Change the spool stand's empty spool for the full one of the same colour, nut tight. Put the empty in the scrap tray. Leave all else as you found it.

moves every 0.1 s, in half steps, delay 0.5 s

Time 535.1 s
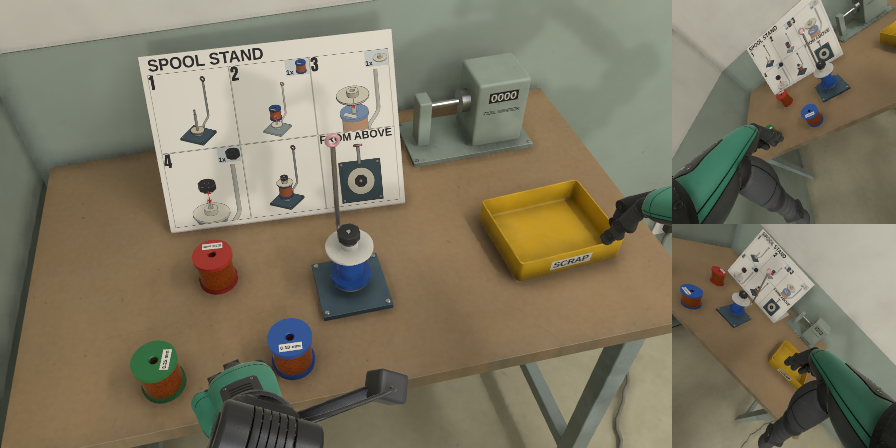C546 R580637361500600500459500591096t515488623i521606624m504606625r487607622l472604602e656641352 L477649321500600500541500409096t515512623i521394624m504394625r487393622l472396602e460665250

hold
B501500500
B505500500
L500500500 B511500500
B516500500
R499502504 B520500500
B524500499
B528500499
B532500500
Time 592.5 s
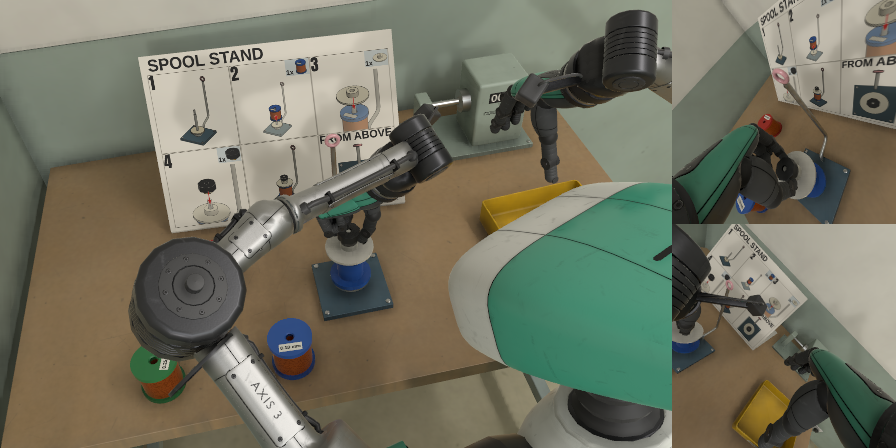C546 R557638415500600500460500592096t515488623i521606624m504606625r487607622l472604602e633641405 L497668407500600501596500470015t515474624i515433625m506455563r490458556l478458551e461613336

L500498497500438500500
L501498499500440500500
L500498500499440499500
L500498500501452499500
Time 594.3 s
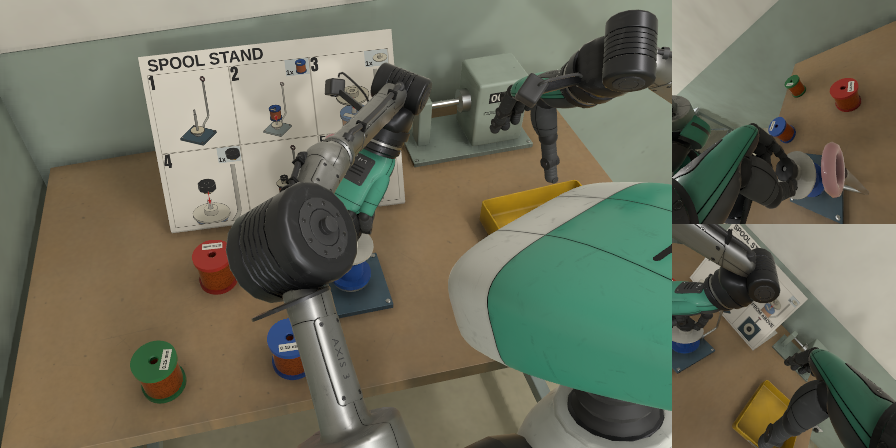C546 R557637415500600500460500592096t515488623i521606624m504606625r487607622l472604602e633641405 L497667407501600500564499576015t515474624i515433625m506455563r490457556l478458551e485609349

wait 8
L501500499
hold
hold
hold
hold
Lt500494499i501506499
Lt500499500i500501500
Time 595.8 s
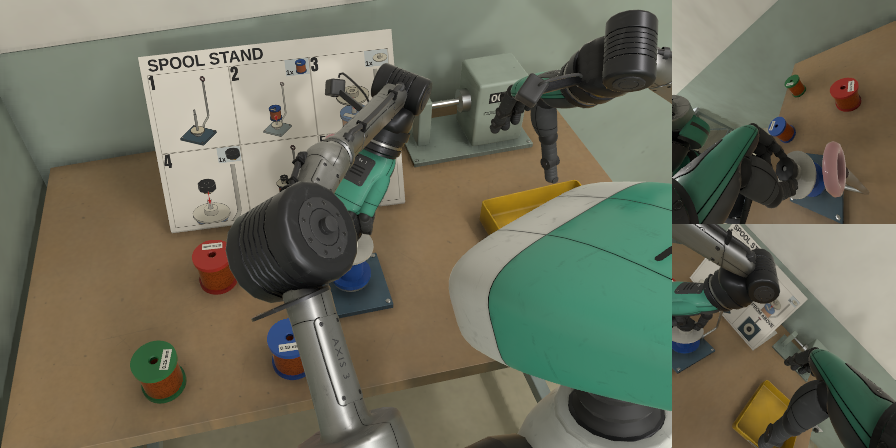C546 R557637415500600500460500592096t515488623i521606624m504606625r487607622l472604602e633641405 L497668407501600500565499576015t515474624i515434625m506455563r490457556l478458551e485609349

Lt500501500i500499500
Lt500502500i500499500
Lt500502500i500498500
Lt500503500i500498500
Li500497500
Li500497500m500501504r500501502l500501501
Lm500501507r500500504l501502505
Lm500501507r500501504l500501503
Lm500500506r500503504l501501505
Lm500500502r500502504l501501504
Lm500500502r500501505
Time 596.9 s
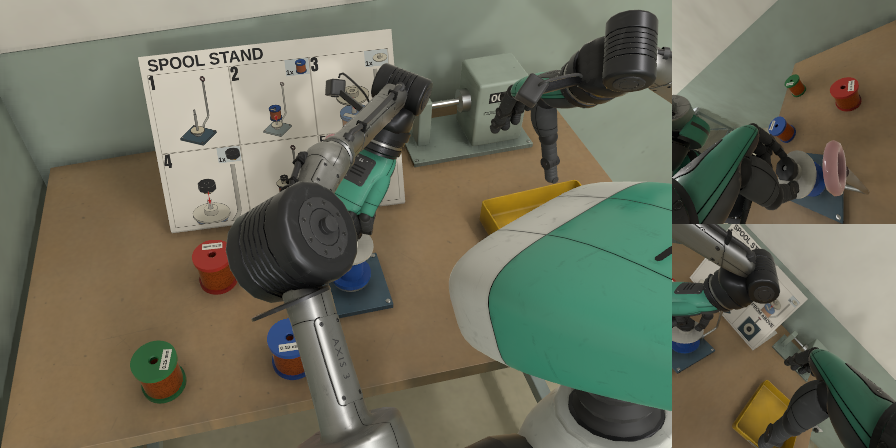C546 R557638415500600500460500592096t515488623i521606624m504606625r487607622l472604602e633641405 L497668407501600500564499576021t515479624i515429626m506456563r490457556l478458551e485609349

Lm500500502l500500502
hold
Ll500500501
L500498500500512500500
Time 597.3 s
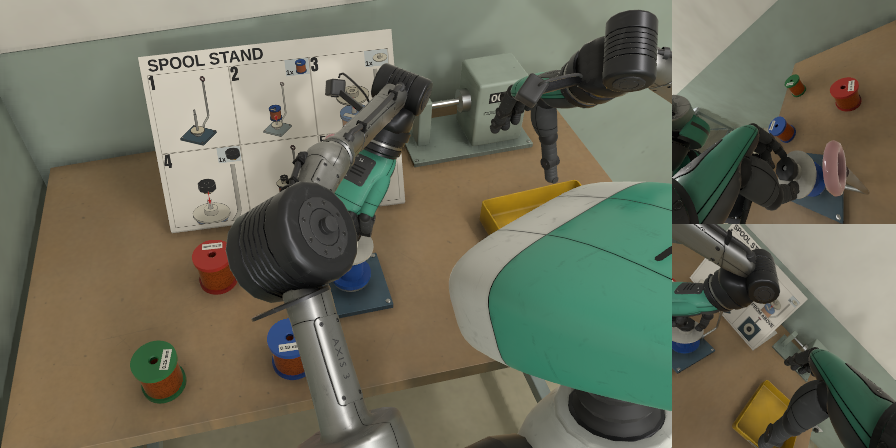C546 R557637415500600500460500592096t515488623i521606624m504606625r487607622l472604602e633641405 L497668407501600500564499576022t515479624i515427626m506457572r490460561l478460556e485609349

L500498500500536500500
L499500499500554500500
L499500499501562501500
L501498499501562501500
L503498500500562500500
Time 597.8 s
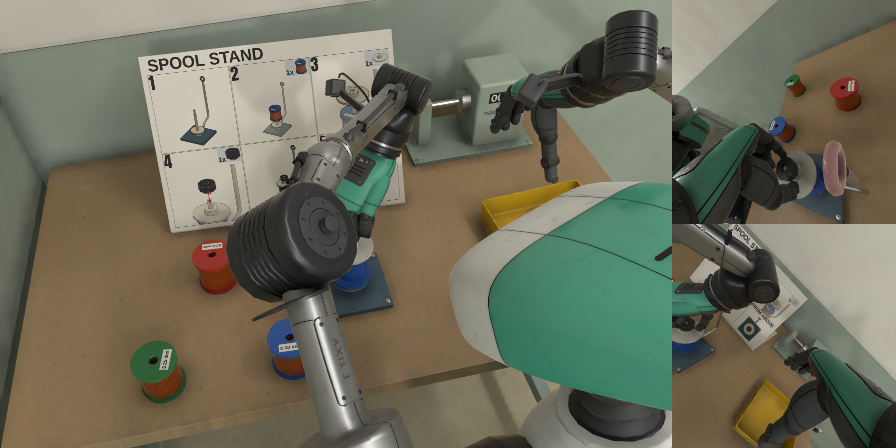C546 R557637415500600500460500592096t515488623i521606624m504606625r487607622l472604602e633641405 L497668407501600500564499576022t515479624i515427626m506457573r490460566l478461559e485609349

L500498500500562500500
L500498500500562500500
L501498499501562499500
L500500497501560499500
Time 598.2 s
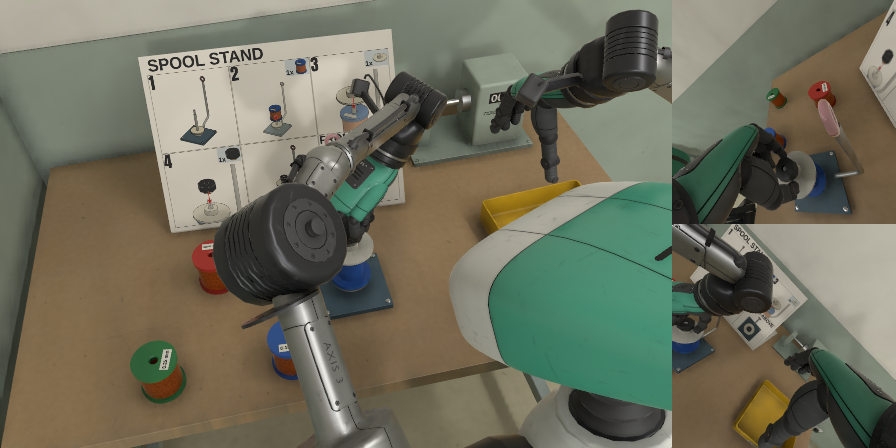C546 R557637415500600500460500592096t515488623i521606624m504606625r487607622l472604602e633641405 L497668407501600500587499550022t515479624i515427626m506457573r490460566l478461560e482606345

L499500499501560501500
L500498500501562501500
L501498499501562499500
L499498499501562499500
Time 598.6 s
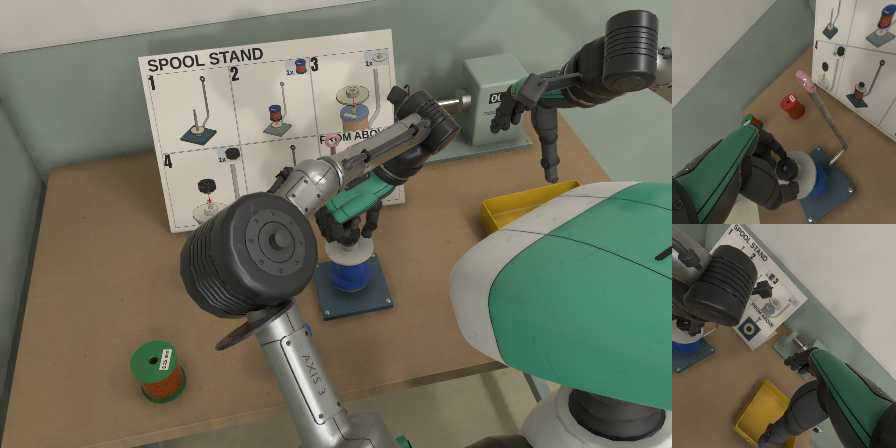C546 R557638415500600499460500592096t515488623i521606624m504606625r487607622l472604602e633641405 L497668407501600500600499505022t515479624i515427626m506457574r490460566l478461560e475603339

L499500499500562500500
L500500500500560500500
L500500500500560500500
L500500500501562499500
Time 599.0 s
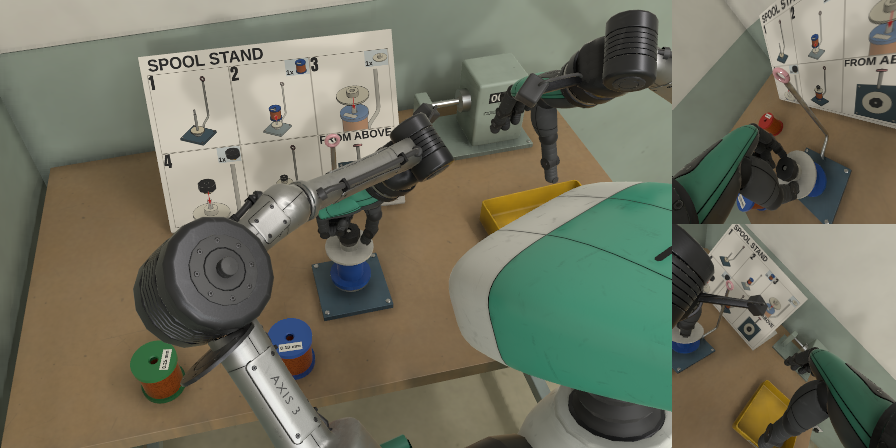C546 R557638415500600499460500592096t515488623i521606624m504606625r487607622l472604602e633641405 L497668407500600500591500460022t515479624i515427626m506457574r490460566l478461560e466604332

L501498499501562499500
L499500499500562500500
L499500499500562500500
L499500499501562499500
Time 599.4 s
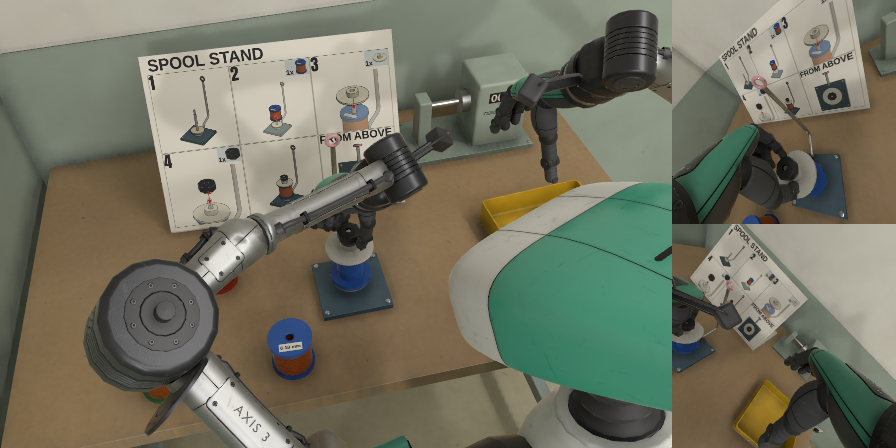C546 R557637415500600500460500592096t515488623i521606624m504606625r487607622l472604602e633641405 L497668407500600500564500423022t515479624i515427626m506457574r490460566l478461560e456608324

L500498500501562499500
L500500500500562500500
L500500500500562500500
L500500500500562500500
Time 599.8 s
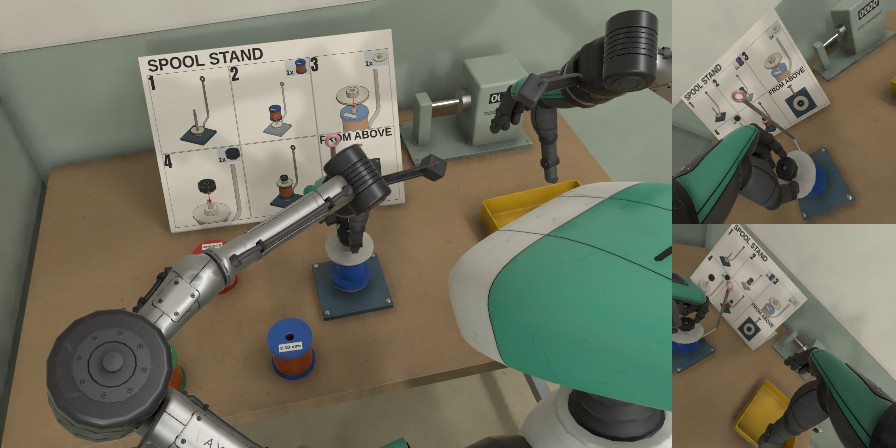C546 R557637415500600500460500592096t515488623i521606624m504606625r487607622l472604602e633641405 L497668407500600500522500403022t515479624i515427626m506457574r490460566l478461560e447615317

L500500500501562499500
L499500499501550499500
L499500499500526500500
hold
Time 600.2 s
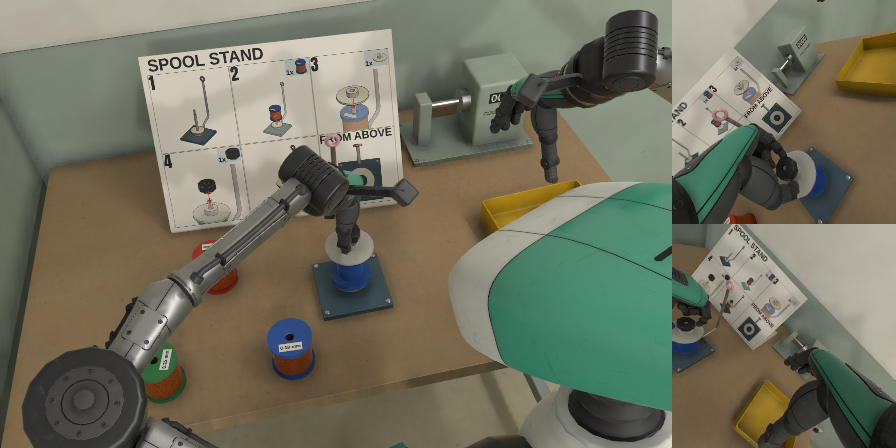C546 R557637415500600500460500592096t515488623i521606624m504606625r487607622l472604602e633641405 L497668407500600500476500403022t515479624i515427626m506457574r490460566l478461560e442624314

hold
L500498500
hold
hold
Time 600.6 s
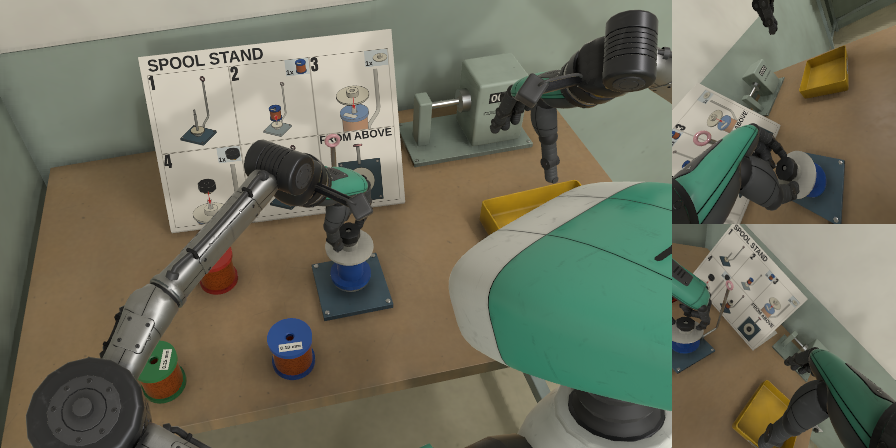C546 R557638415500600500460500592096t515488623i521606624m504606625r487607622l472604602e633641405 L497668407501600500438501421022t515479624i515427626m506457574r490460566l478461560e440630316

hold
Lt500495500i500506500
L501500499
Lt500495500i500506500
L500500500t500496500i500501500
Lt500498499i501504499
Lt500494498i501509498m500500499r500500499l501500499
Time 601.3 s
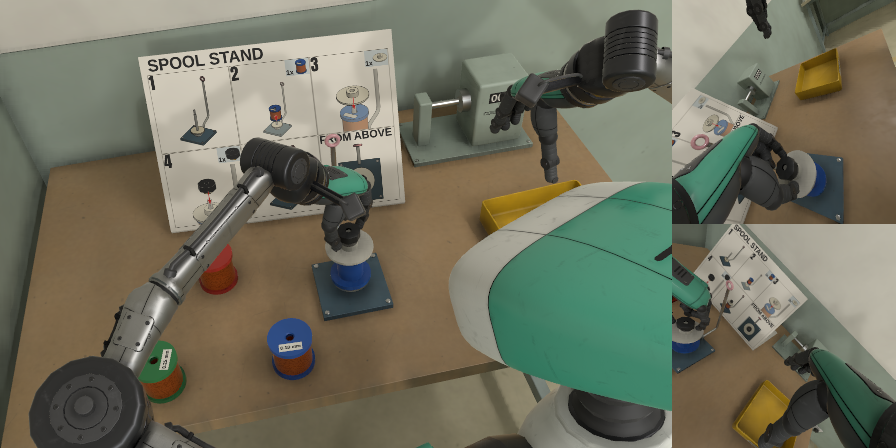C546 R557637415500600500460500592096t515488623i521606624m504606625r487607622l472604602e633641405 L497668407500600500436500423022t515479624i515427626m506457574r490460566l478461560e440631317

Lt501490497i502513497m500500497r500500497l501500497
Lt501489498
Lm500500497r500500497l501500497
Li501512497m500500497r500500497l501500498
Lm500500497l500500498
Lm500500497r500500497l500500498
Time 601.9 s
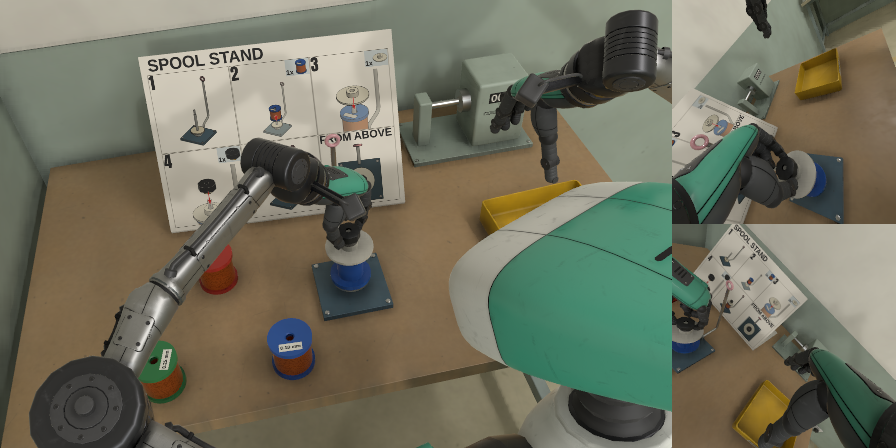C546 R557638415500600500460500592096t515488623i521606624m504606625r487607622l472604602e633641405 L497668407500600500436500423015t515474624i515432626m506457573r490460565l479461559e440631317

hold
Lm500500497r500499497l500499498
hold
hold
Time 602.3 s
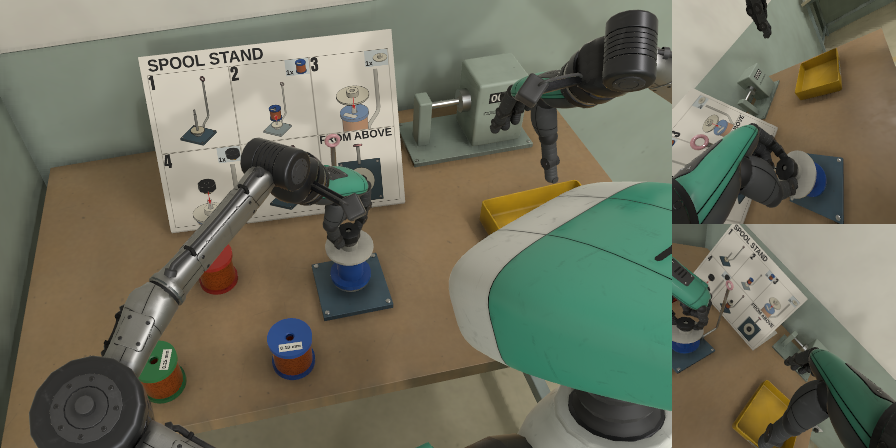C546 R557637415500600500460500592096t515488623i521606624m504606625r487607622l472604602e633641405 L497668407500600500436500423014t515474624i515433626m507457569r490460561l479461555e440631317

Lm500499498r500499499l500499498
hold
hold
L499498499500486500500m500499499r499499499l500499500
L499498499500456500500
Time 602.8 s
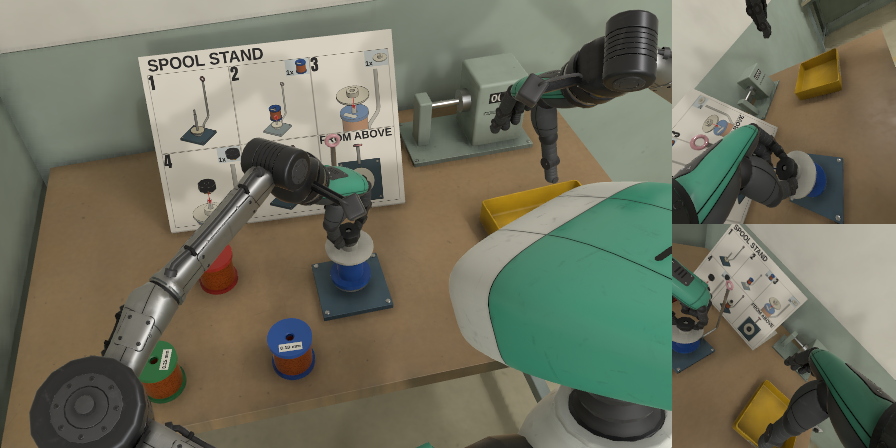C546 R557637415500600500460500592096t515488623i521606624m504606625r487607622l472604602e633641405 L497668407500600500436500423014t515474624i515433625m507457565r490459558l478460553e440631317

L499500499500434500500
L501498499500426500500
L501498499500422500500
L500500500500420500500
L500500500499420501500
L500498500499420501500
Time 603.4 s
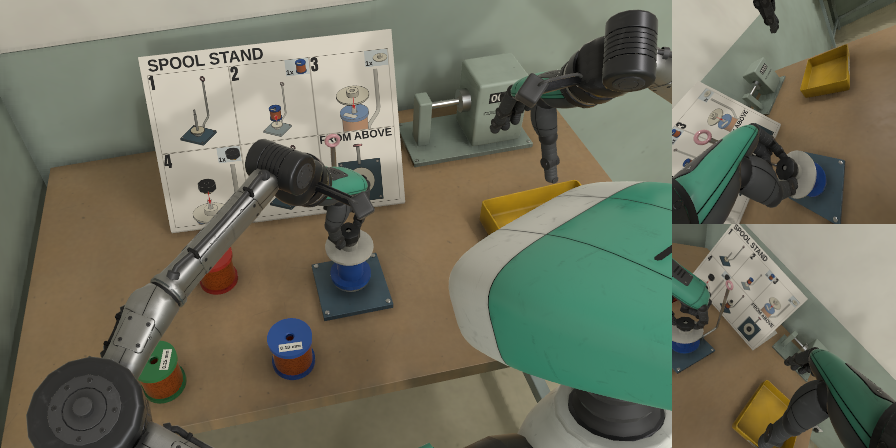C546 R557638415500600499460500592096t515488623i521606624m504606625r487607622l472604602e633641405 L497668407500600500447500415015t515474624i515433626m507455563r490458556l478458551e440629315

L500498500500418500500
L500498500500418500500
L501498499500420500500
L501498499500420500500
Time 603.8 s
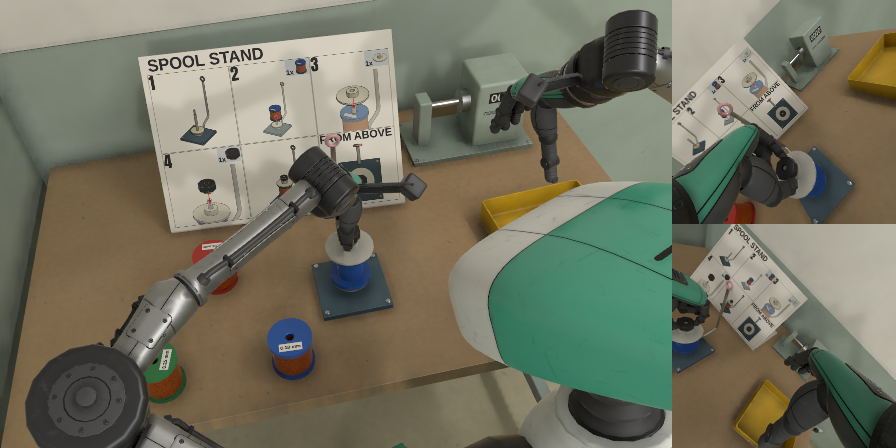C546 R557638415500600500460500592096t515488623i521606624m504606625r487607622l472604602e633641405 L497668407501600500501500400015t515474624i515433626m507455562r489458556l478458551e443622316

L500498500499420501500
L500498500499420501500
L501500499500420500500
L501500499499422499500
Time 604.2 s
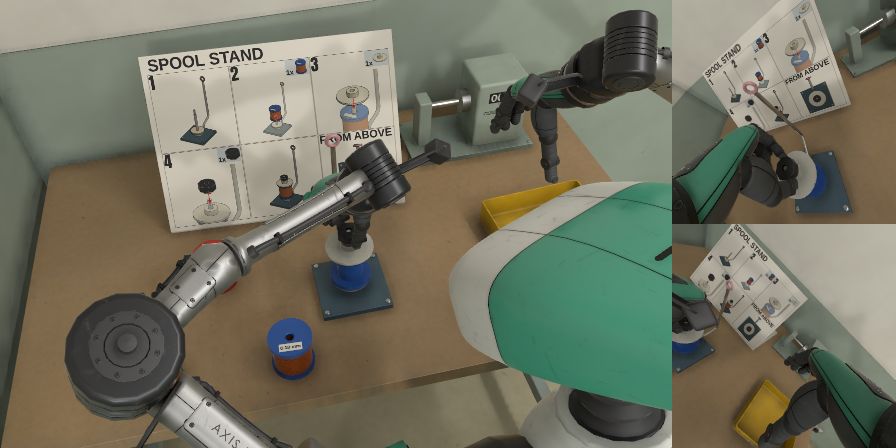C546 R557638415500600500460500592096t515488623i521606624m504606625r487607622l472604602e633641405 L497668407501600500558499418015t515474624i515433625m507455562r489458556l478458551e451616325

L501500499497428500500
L501500499499434501500
L500500500500436500500
L500500500500436500500
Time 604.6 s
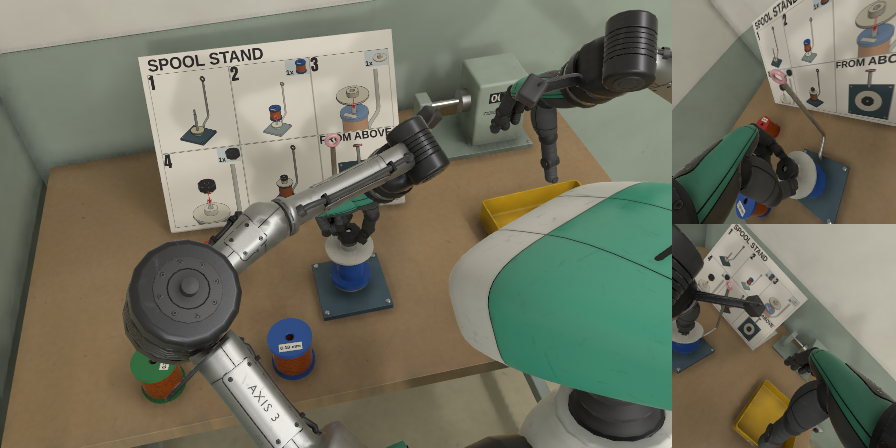C546 R557637415500600500460500592096t515488623i521606624m504606625r487607622l472604602e633641405 L497667407501600500594499465015t515474625i515434625m507455562r489458556l478458551e462613336

L500498500500438500500
L500498500500440500500
L500500500500440500500
L500498500500454500500
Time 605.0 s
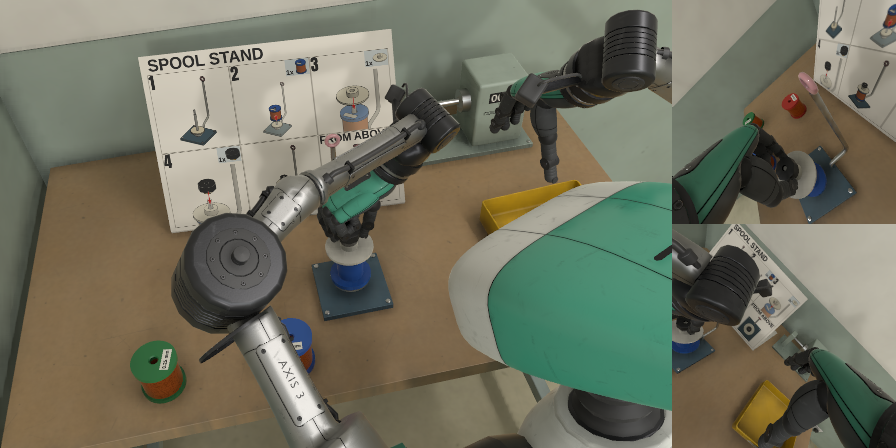C546 R557638415500600500460500592096t515488623i521606624m504606625r487607622l472604602e633641405 L497668407501600500598499519015t515474625i515433625m507455562r489458556l478458551e470615345

hold
L500500500500496500500
hold
hold
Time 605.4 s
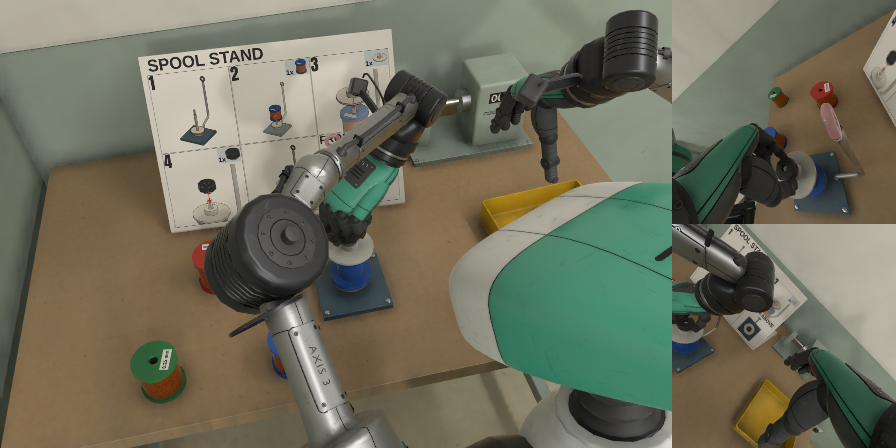C546 R557637415500600500460500592096t515488623i521606624m504606625r487607622l472604602e633641405 L497668407501600500579499562015t515474625i515433625m507455562r489458556l478458551e479612348

L500498500
hold
L500496500e508490494
Le511488494
hold
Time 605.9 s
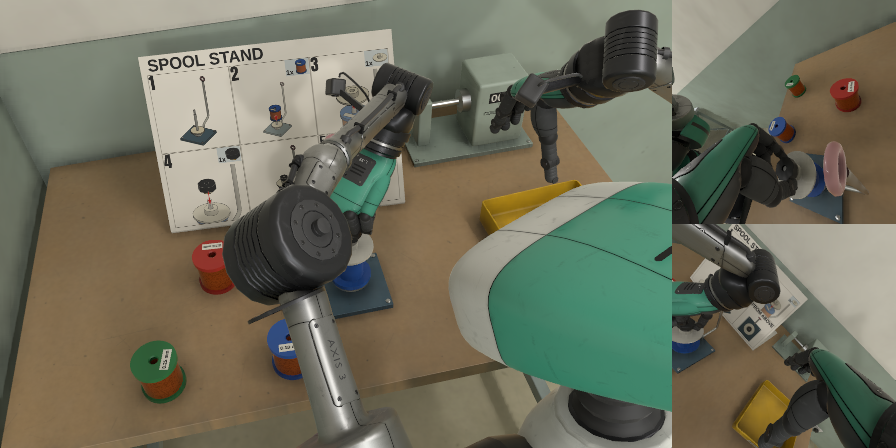C546 R557637415500600500460500592096t515488623i521606624m504606625r487607622l472604602e633641405 L497668407500600500565500576015t515474624i515433626m507455562r489458556l478458551e484610349

L500498500
hold
Lt503488497r500499499
hold
hold
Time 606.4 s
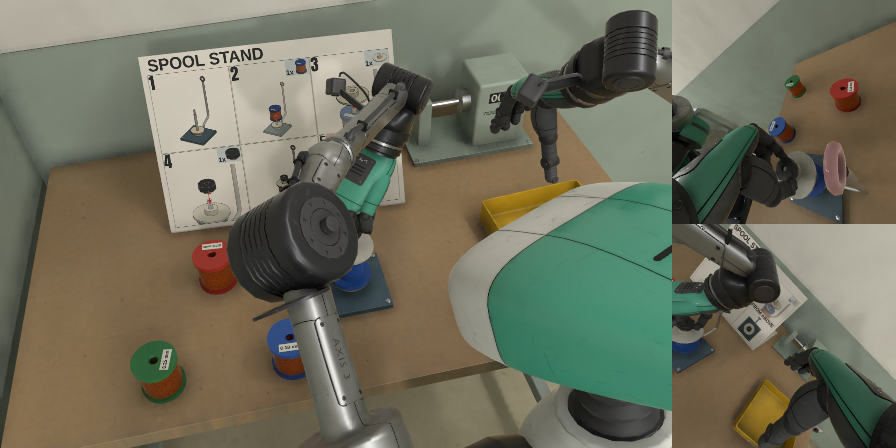C546 R557638415500600500460500592096t515488623i521606624m504606625r487607622l472604602e633641405 L497667407500600500565500576015t514474624i515433626m507455562r489458556l478458551e485609349

hold
hold
hold
hold
Lt501489497
hold
L501500499
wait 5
Lt501493498i501508498
Lt500498500i500502500
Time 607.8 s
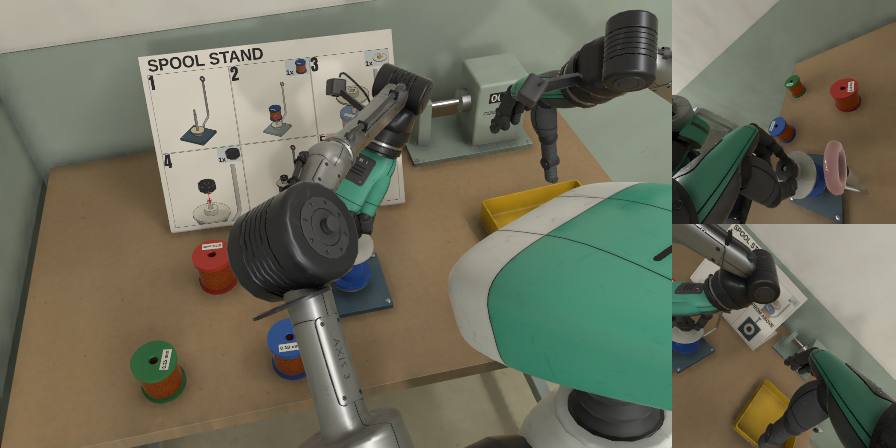C546 R557638415500600500460500592096t515488623i521606624m504606625r487607622l472604602e633641405 L497668407500600500565500576016t514475624i515433626m507455562r490457556l478458551e485609349

Lt500501500i500499500
Lt500501500i500499500
Lt500502500i500498500
Lt500502500i500498500
Lt500504500i500496500
Lt500502500m500501502r500501501l500501501
Lm500501506r500501502l500500503
Lr500502506l500501504
Lm500500506r500501504l501502506
Lm500500506r501503504
Lr500502503l501500502
Lt501500500r500501503l501500502
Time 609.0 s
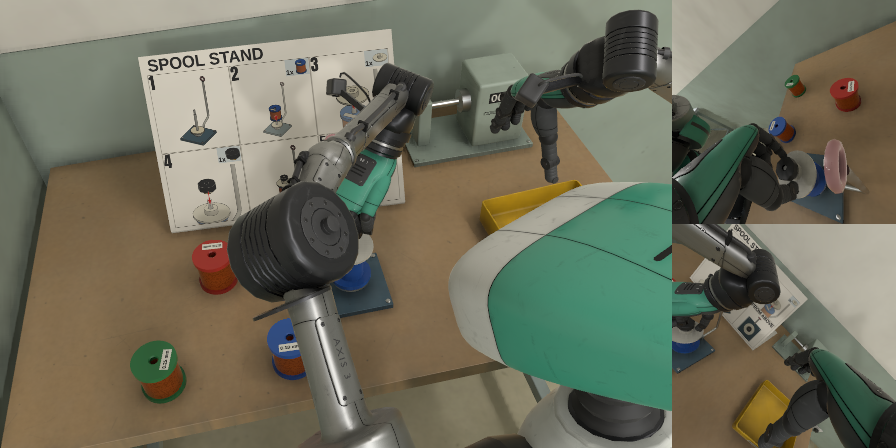C546 R557637415500600500460500592096t515488623i521606624m504606625r487607622l472604602e633641405 L497668407500600500565500576022t514479624i515427626m507456564r490458556l478458552e485609349

Lm500500502
hold
L500500500500508500500r500499501l500501501
L500500500500530500500r500499501
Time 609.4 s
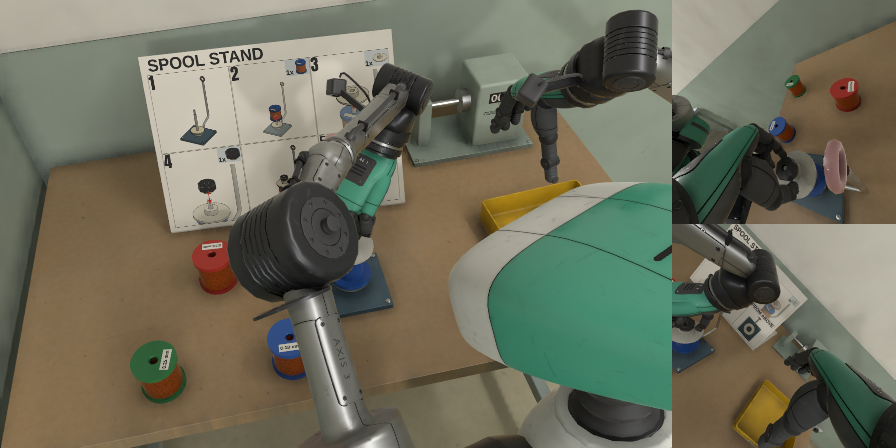C546 R557637415500600500460500592096t515488623i521606624m504606625r487607622l472604602e633641405 L497668407500600500565500576022t514479624i515427626m507456572r490461562l478460558e485609349

L499498499500552500500r500499501
L499498499501562501500
L501498499501562501500
L501498499500562500500
R500500500 L500498500500562500500
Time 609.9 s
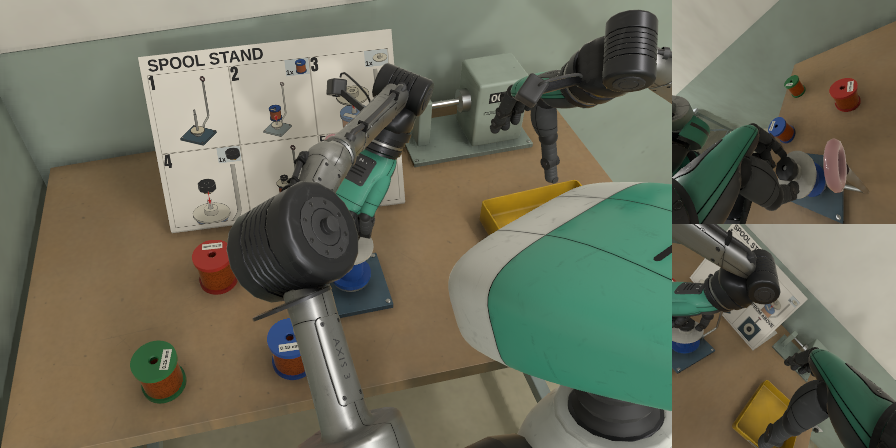C546 R557638415500600500460500592096t515488623i521606624m504606625r487607622l472604602e633641405 L497668407500600500566500575022t515479624i515427626m507456574r490461565l479461559e485609349

L500498500500562500500
L500498500501560499500
L499500499501560499500
L501500499501562501500
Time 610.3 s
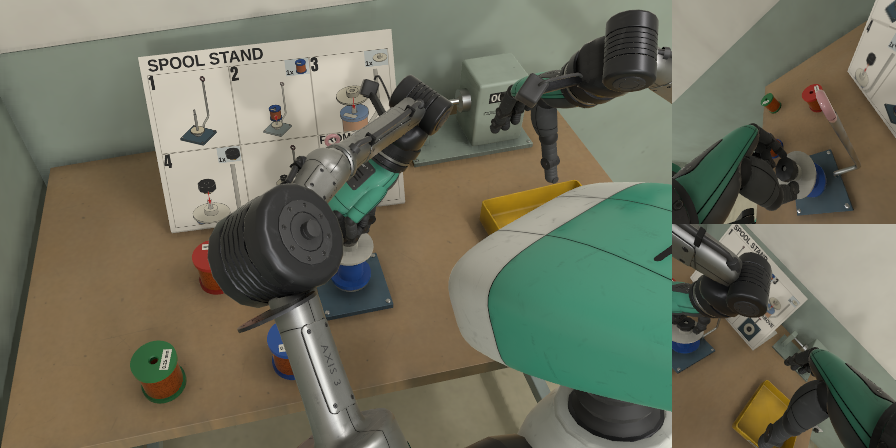C546 R557637415500600500460500592096t515488623i521606624m504606625r487607622l472604602e633641405 L497668407500600501593500536022t515479624i515427626m507456574r490460566l478461560e479604343

L501498499501562501500
L500498500500562500500
L499498499501562499500
L499500499501560499500
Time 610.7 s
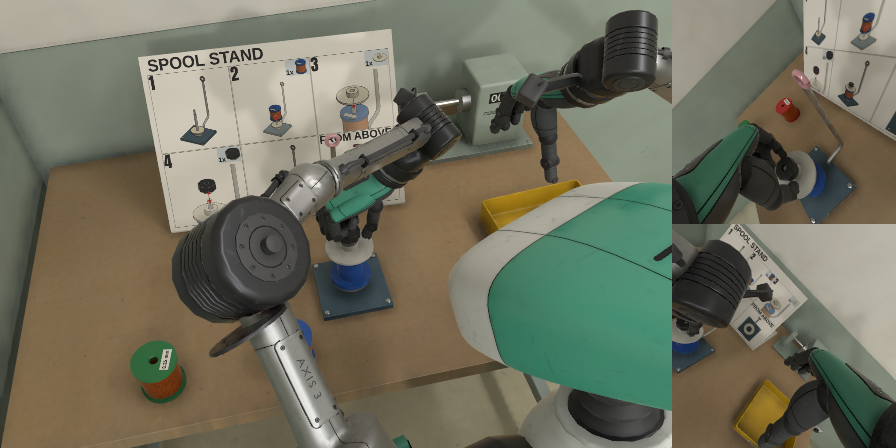C546 R557638415500600499460500592096t515488623i521606624m504606625r487607622l472604602e633641405 L497668407501600500600499496022t515479624i515427626m507456574r490460566l478461560e474603338

L500500497500560500500
L500500500500562500500
L499500499500562500500
L499500499501562499500
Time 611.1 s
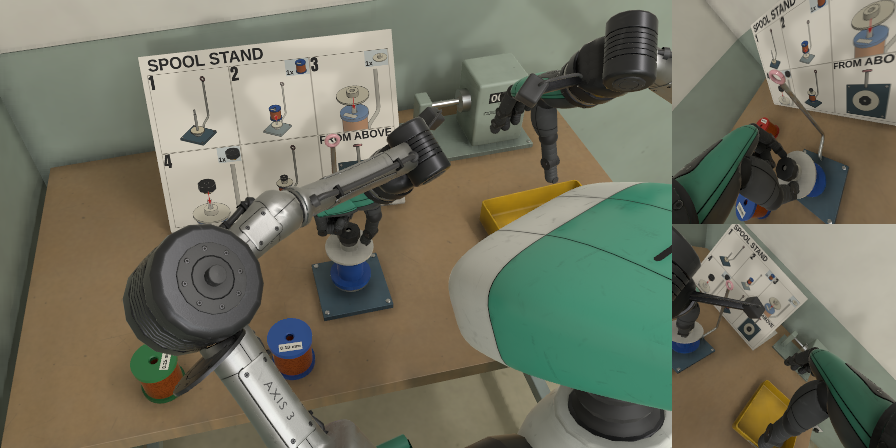C546 R557638415500600499460500592096t515488623i521606624m504606625r487607622l472604602e633641405 L497667407500600500587500451022t515479624i515427626m507456574r490460566l478461560e464604330

L500498500501562499500
L500500500500562500500
L500500500500562500500
L500498500501562499500
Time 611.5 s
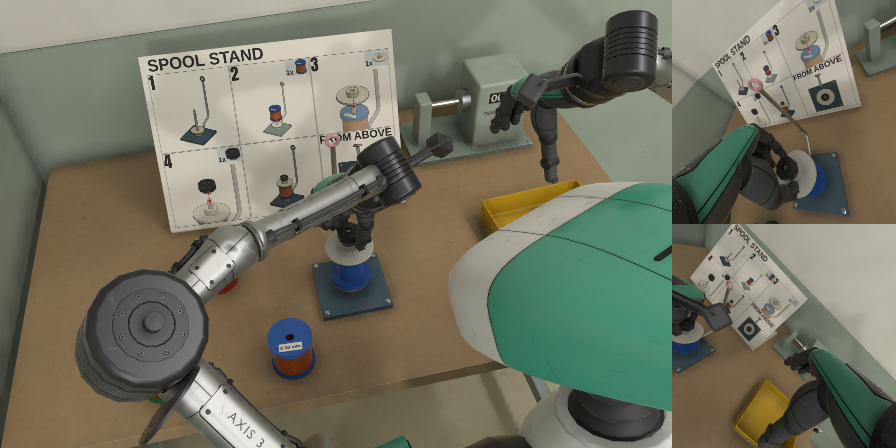C546 R557638415500600500460500592096t515488623i521606624m504606625r487607622l472604602e633641405 L497668407500600500556500417022t515479624i515427626m507456574r490460566l478461560e454609322

L499500499501560499500
L499500499500562500500
L500500500500562500500
L500498500500562500500
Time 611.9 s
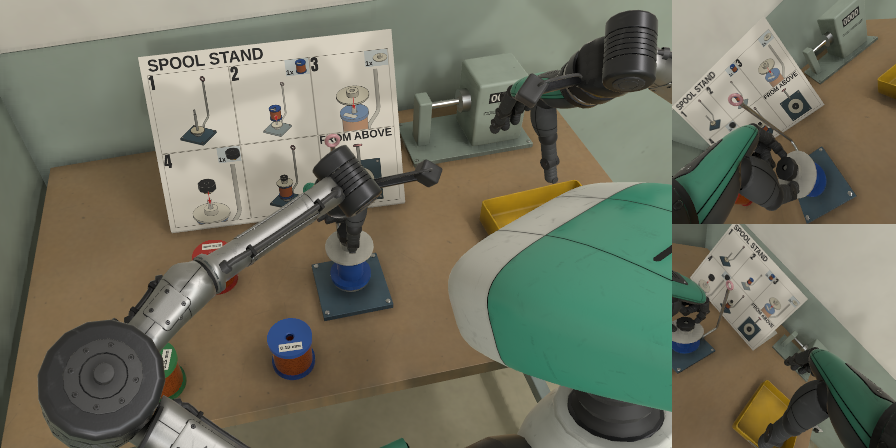C546 R557638415500600500460500592096t515488623i521606624m504606625r487607622l472604602e633641405 L497668407500600500513500401022t515479624i515427626m507456574r490460566l478461560e445617316

L500500500501554499500
L500500500501532499500
hold
L501498499
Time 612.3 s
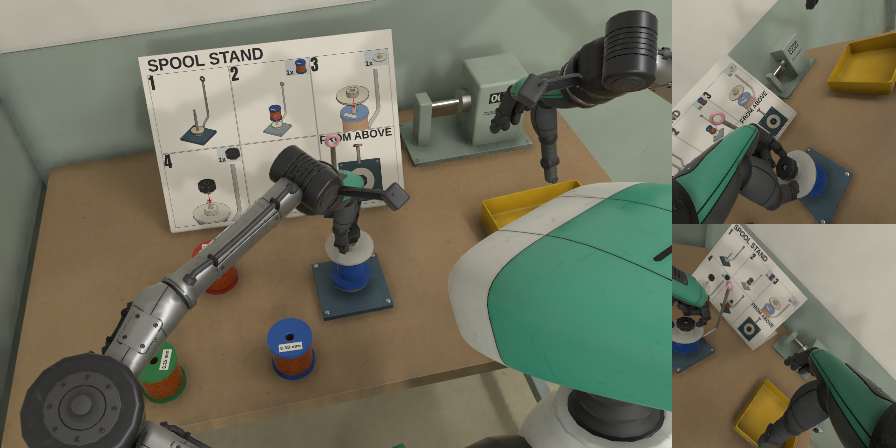C546 R557638415500600500460500592096t515488623i521606624m504606625r487607622l472604602e633641405 L497668407501600500468500405022t515479624i515427626m507456574r490460566l478461560e441625314

hold
hold
hold
hold
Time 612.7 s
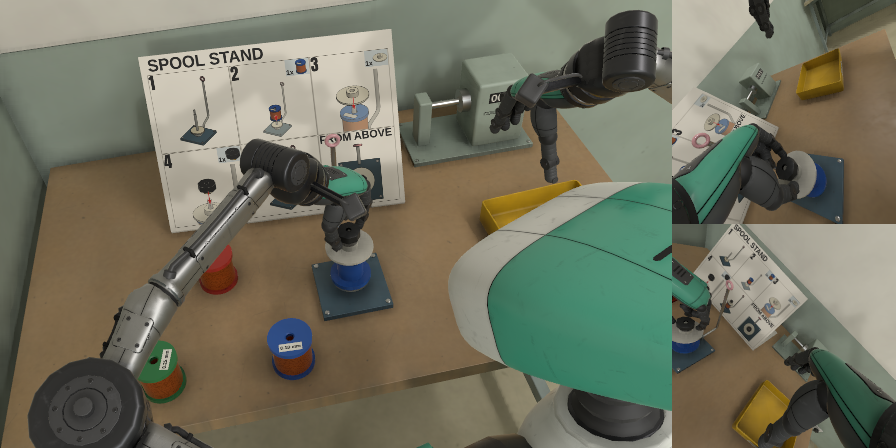C546 R557638415500600500460500592096t515488623i521606624m504606625r487607622l472604602e633641405 L497668407501600500436501423022t515479624i515427626m507456574r490460566l478461560e440631316

Lt500496500i500506500
Lt500495500i500507500
Li500507499
Lt500496500i500502499
Lt500499500i501505499
Lt500495499i501509499m500500498r500500499l500500499
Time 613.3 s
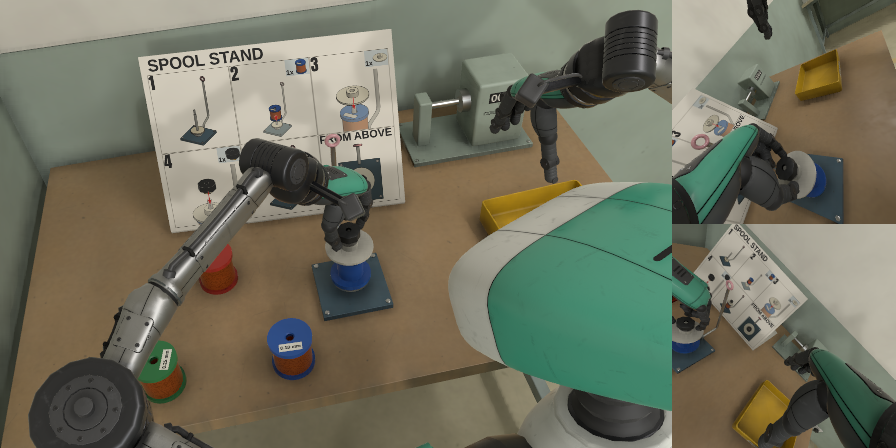C546 R557638415500600500460500592096t515488623i521606624m504606625r487607622l472604602e633641405 L497668407501600500436501423022t515479624i515427626m507456574r490460566l478461560e440631317

Lt501490497i502513497m500500497r500500497l501500497
Lt501489497i502514496m500500497
Lt501489497i502514496m500500497r500500497l501499497
Lm500500497r500500497l501499497
Lm500500497
Lm500500497r500500497l500500498
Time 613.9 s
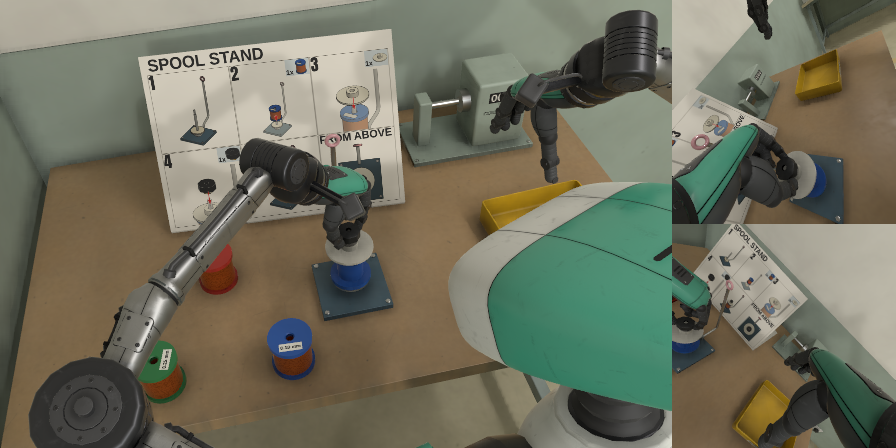C546 R557638415500600500460500592096t515488623i521606624m504606625r487607622l472604602e633641405 L497667407501600500436501423015t515475624i515433626m507456573r490460565l478461559e440631317

hold
Lm500500497r500499497l500500498
hold
L500498500m500500497l500499498
hold
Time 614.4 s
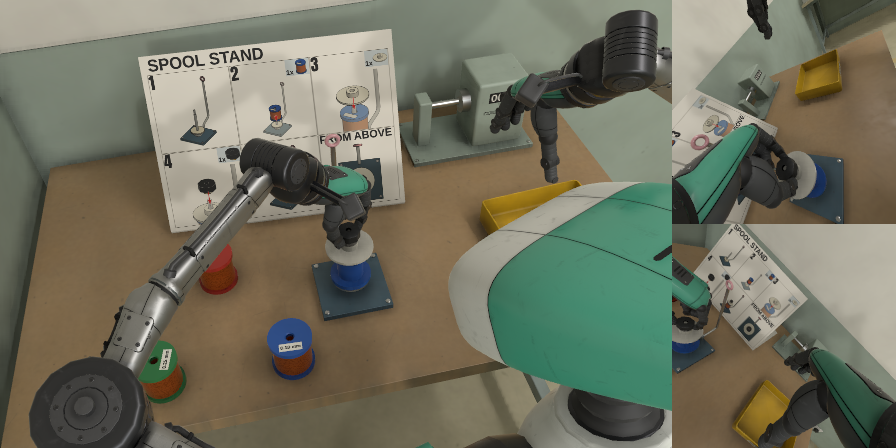C546 R557638415500600500460500592096t515488623i521606624m504606625r487607622l472604602e633641405 L497668407501600500436501423014t515474624i515433626m507456568r490460560l479460555e440631317

Lm500499498r499499499
hold
Lr500499499l500499499
L501498499500492500500
L499500499500464500500
L499500499499438501500
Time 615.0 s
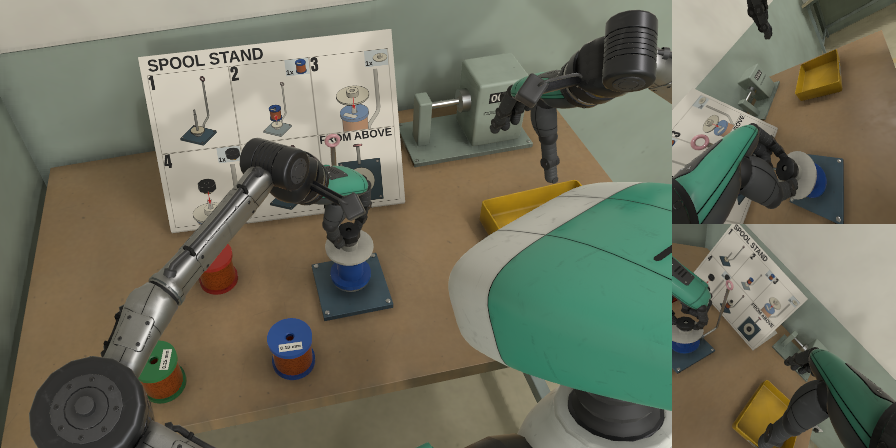C546 R557638415500600500460500592096t515488623i521606624m504606625r487607622l472604602e633641405 L497668407501600500436501423015t515474624i515434625m507456563r490459557l478459552e440631317

L499498499499426501500
L500498500500422500500
L500498500500420500500
L501498499500420500500
L501498499499418501500
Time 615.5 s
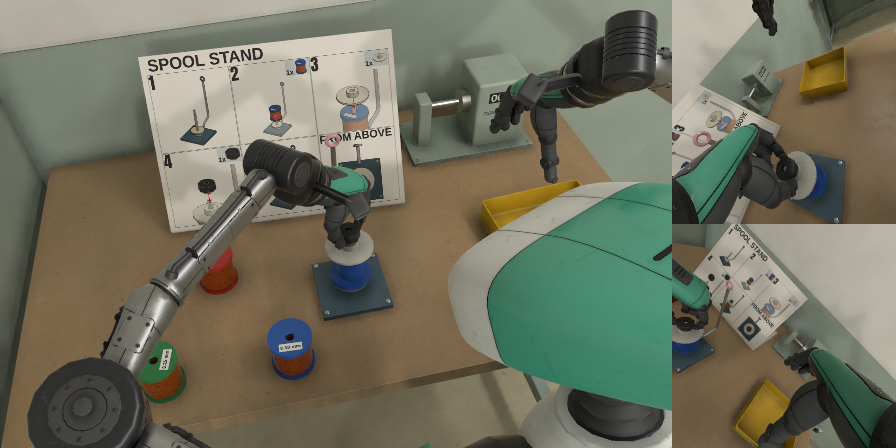C546 R557638415500600499460500592096t515488623i521606624m504606625r487607622l472604602e633641405 L497668407501600500445501417015t515475624i515434625m507455563r490458556l478458551e440630316

L500498500499418501500
L500498500500420500500
L500498497500420500500
L500498497499420501500
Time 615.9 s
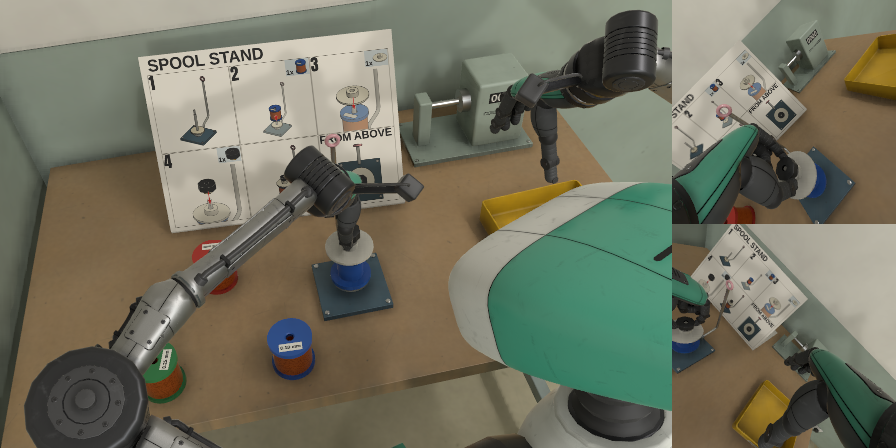C546 R557638415500600500460500592096t515488623i521606624m504606625r487607622l472604602e633641405 L497668407501600500498500400015t515475624i515434625m507455563r490458556l478458551e443623316

L501498499497420500500
L501498499499420499500
L501498499500420500500
L501500499499420501500
